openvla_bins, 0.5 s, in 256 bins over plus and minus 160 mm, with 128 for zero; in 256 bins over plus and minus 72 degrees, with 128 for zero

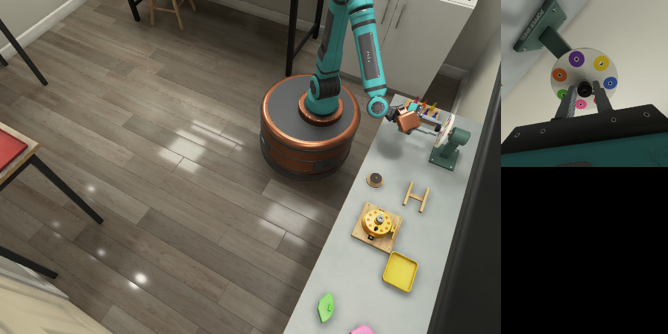R 699 -146 1258, 87 41 -29, 42 -91 -2, 31. Base. Camera 1952, -3 -52 -85

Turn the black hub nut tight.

128 128 128 36 86 159 73 128 128 128
